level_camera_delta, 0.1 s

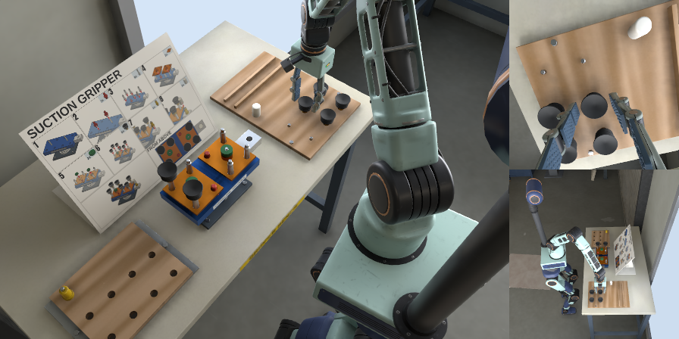R 148 933 894, 0 100 0, -78 0 63, 56. Base. Camera 1794, 0 82 57, 100 0 0

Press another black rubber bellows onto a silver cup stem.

R500511501500500500500 B500500500
